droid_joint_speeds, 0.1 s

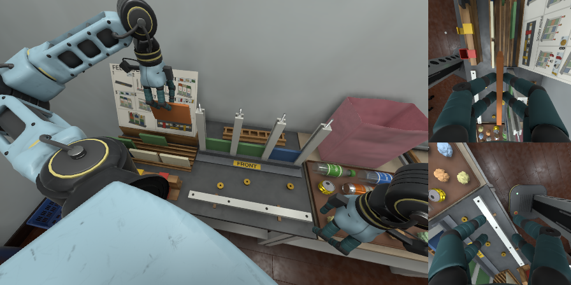R joints 92 48 -92 130 -90 89 82, 346 -124 238, 0 -1 -100, -100 0 0, 42, tips 18 -29 131, 19 29 131, -19 29 131, -19 -29 131. L joints 82 105 -60 125 -76 107 52, 304 426 355, 0 1 -100, 87 50 1, 5, tips 19 11 130, 19 -11 130, -19 -11 130, -19 11 130. Torso joints 751. Base. Head 41 52. Camera 109 50 664, 46 40 -79, 65 -76 0

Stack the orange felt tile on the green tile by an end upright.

[0.00, 0.00, 0.00, 0.01, 0.00, 0.00, 0.00, 0.62, 0.000, 0.000, 0.000, 0.000, 0.000, 0.000, 0.000, 0.000, 0.000, 0.000, 0.000, 0.000, -0.05, -0.92, 0.17, -0.07, -0.07, 0.20, 0.83, 1.00, 0.000, 0.000, 0.000, 0.000, 0.000, 0.000, 0.000, 0.000, 0.000, 0.000, 0.000, 0.000, 0.000, 0.000, 0.000, 0.00, 0.00, 0.00]
